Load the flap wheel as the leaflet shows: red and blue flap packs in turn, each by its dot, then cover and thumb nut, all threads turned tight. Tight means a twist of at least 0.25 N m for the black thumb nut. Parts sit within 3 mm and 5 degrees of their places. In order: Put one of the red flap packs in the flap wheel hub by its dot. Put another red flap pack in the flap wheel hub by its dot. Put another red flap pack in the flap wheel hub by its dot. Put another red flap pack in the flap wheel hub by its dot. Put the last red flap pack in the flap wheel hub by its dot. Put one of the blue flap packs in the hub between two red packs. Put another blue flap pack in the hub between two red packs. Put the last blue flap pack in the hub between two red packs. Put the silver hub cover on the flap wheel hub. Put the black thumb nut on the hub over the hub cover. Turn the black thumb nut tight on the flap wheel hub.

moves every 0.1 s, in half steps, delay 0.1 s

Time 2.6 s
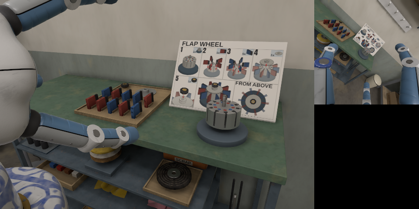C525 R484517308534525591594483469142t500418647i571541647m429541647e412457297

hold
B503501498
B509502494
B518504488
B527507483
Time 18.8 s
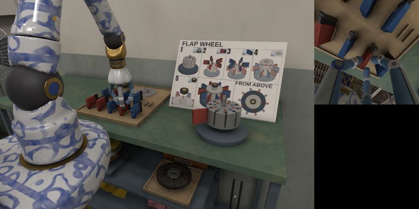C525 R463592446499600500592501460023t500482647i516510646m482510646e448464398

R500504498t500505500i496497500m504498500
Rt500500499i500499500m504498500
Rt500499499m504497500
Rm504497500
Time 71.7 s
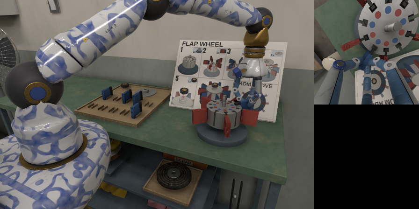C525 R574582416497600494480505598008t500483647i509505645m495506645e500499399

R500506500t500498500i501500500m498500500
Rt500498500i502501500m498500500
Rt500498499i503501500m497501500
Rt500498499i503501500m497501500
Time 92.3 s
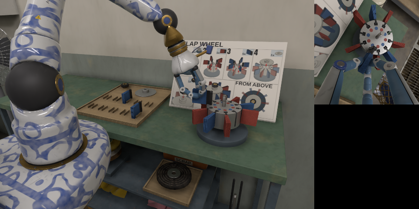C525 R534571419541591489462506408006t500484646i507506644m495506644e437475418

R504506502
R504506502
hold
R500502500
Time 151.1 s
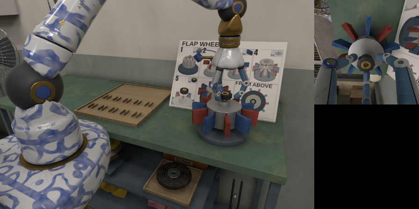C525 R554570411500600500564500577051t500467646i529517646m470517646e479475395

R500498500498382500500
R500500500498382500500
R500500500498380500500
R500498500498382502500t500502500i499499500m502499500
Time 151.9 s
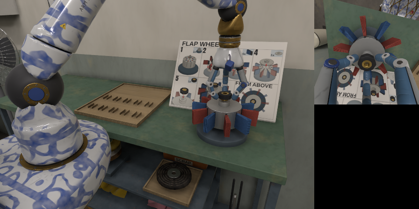C525 R554570411500600500418500557044t500471646i527516646m474515646e483474385

R500500500500492500500t500504500i497498500m503498500
R500500500500528500500t500499500i501500500m503498500
R500500500502566500500t500499500m503498500
R500500500502594500500t500501500i499500500m499500500
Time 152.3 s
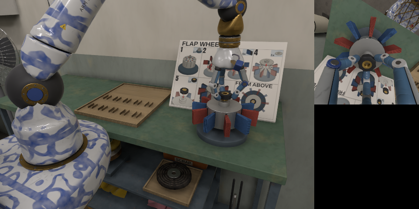C525 R554570411500600500418500558041t500472647i526514646m477514646e482474386

R500500500502610500500t500507498i493497498m504498498
R500500500502616500500t500511497i487493496m510494496
R500500500502618500500t500513495i484491494m514492494
R498500502502618500500i485492494e491506531
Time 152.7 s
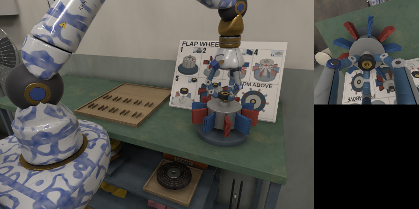C525 R554570411500600500485500599037t500474647i524514646m478513646e481475390

R498500502502620500500
R500500502502620500500
R500500502502620500500
R500500502502618500500
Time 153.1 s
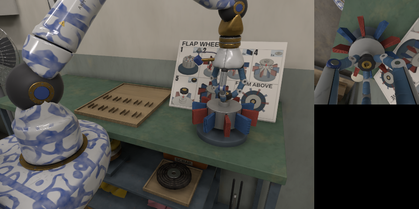C525 R554570411500600500566500575036t500474646i524513646m478512646e479476396

R500500502502618500500
R500500504502620500500
R500500504502618500500e492514533
R502500504502618500500
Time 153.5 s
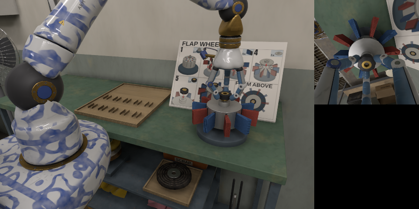C525 R554570410499600500600501499036t500474646i523514646m478512646e478478402

R502500502502620500500
R502500502502620500500i488491494m514493494
R502500502500620500500
R502500502500620498500
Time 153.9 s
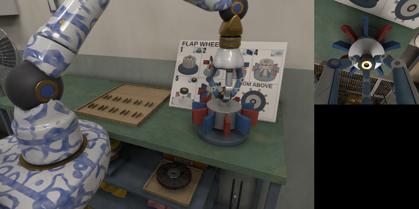C525 R554570411499600500564501423036t500474646i523514646m477512646e476482408

R502500502500620498500e492522533
R502500502502618500500
R504500502502620500500
R504500500500620500500t500509497i491492496m511494496
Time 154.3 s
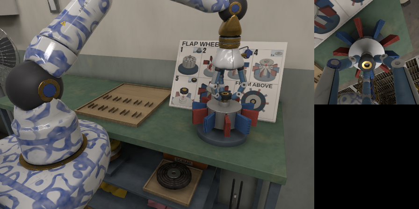C525 R554570411499600500484500401036t500474646i523514646m478513646e475486414

R502500500500616500500t500503499i497497499m504498499e497528530
R502500500500606498500t500499500i501500500m499500500
R502500498500582498500t500498500i501500500
R502502498500554500500t500498500i501501500m498500500
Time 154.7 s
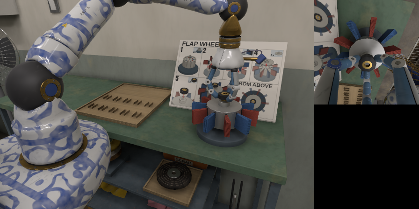C525 R554570411500600500418500443039t500473646i525515646m477514646e474491420

R502502498500526500500t500498500i501501500m498500500
Rt500495500i503502500m496501500
Ri503502500m496501500
Ri502501500
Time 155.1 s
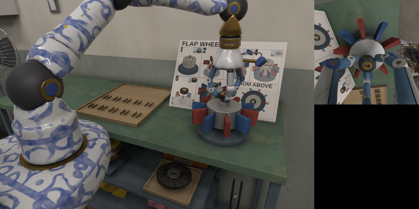C525 R554571411500600500409500458046t500469646i527516647m473515646e475492420

R500500500500498500500m498501500
R500498500500484500500t500499500
R498498500500464500500
R498500500500434500500i501500500
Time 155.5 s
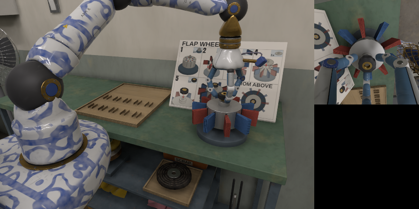C525 R554570411500600500413500451050t500467646i528517647m471516646e475491419

R500500500500408500500e502484482
R500498500500392500500
R500498500498386500500
R500500500498382500500
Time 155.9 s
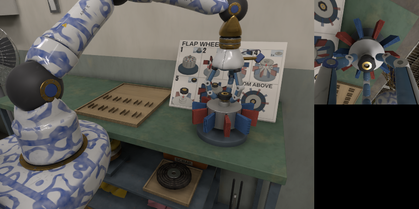C525 R554571411500600500463500407051t500466646i529517647m471517646e475487415

R500500500498382500500
R500498500500384500500
R500498500500382500500e505480474
R500500500500382500500
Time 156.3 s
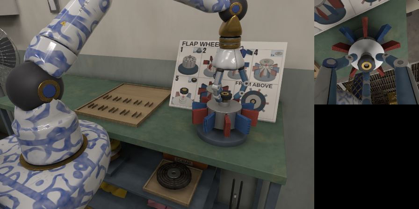C525 R554571411500600500545500411051t500466646i529517647m471517646e476482409

R500500502498382500500
R500498500498384500500
R500498500500382500500
R500500500500382500500
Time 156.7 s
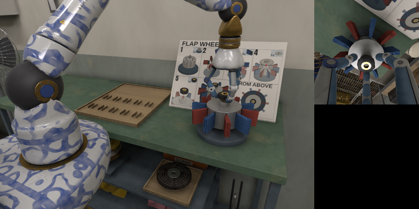C525 R554571411500600500597500476051t500466646i529517647m471517646e478478402

R500500500498384500500
R500498500498384500500e504492478
R500498500498384500500
R500500500498382500500
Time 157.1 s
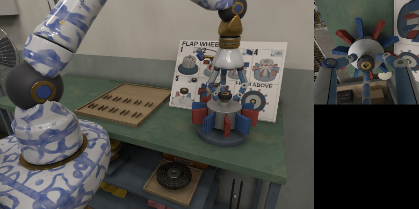C525 R554571411500600500582500557051t500466646i529517647m471517646e479476397

R500498500498382500500
R500498500498384500500
R500500500498384500500
R500500500498382500500
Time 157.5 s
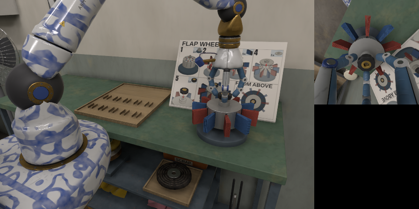C525 R554571411500600500510500599051t500466646i529517647m471517646e481475391

R500500500498384500500
R500500500498384502500
R500500500498384502500t500502500i498499500m502499500
R500498500498386500500t500505500i496498500m504498500
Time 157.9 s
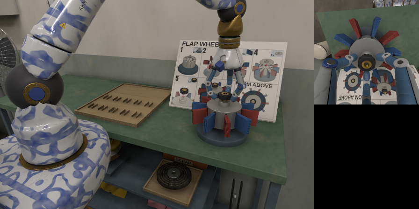C525 R554571411500600500432500573051t500466646i529517647m471517646e483474386

R500498500498394500500i496498500e504498484
R500500500498420500500t500505500i496498500m504498500
R500500502500450500500t500504500i496498500m504498500
R500500500500490500500t500504500i500499500m504498500
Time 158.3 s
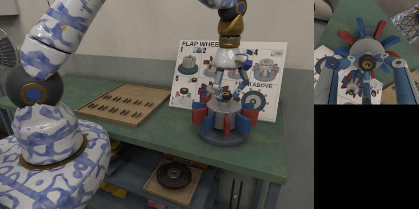C525 R554571411500600500401500515041t500472646i526516647m475514646e484474383

R500500500500528500500t500499500m504498500
R500500500502564500500t500502499i497497498m502499499
R500500500502592500500t500507497i489494496m506496497
R500500500502610500500t500512496i484492494m512492494
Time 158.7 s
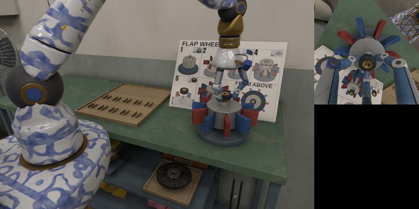C525 R554571411500600500409500541039t500473646i526514646m478514646e483474385

R500500500502616500500t500513496i484491494m514491494
R500500500502618498500t500512496i484492494
R500500502502618500500
R500500502502618500500e491506531
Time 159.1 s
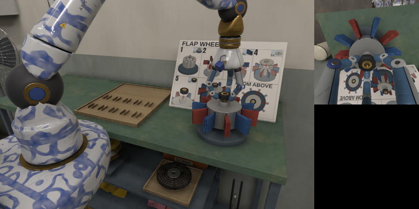C525 R554571411500600500470500595036t500474646i524513646m479513646e481474390

R500500502502616500500
R500500502502616500500
R500500502502618500500
R500500502502618500500
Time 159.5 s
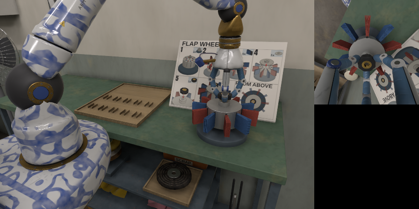C525 R554571411500600500552500585036t500474646i524513646m478512646e480476395

R500500504502616500500
R500500504502618500500
R500500502502618498500e490512533
R502500502502618498500
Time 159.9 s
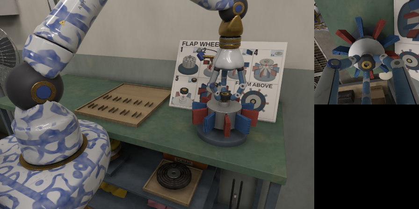C525 R554571411499600500599501517036t500474646i523513646m478512646e478478401

R502500504502618500500
R502500502502618500500
R502500502502618500500
R502500502500616498500i487491494m515493493
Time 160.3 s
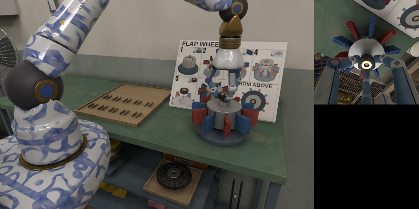C525 R554571411499600500577501437036t500474646i523514646m477512646e477481407

R502502502500618498500
R502500502502618500500e494524534
R502500500502618500500
R504500500500616500500
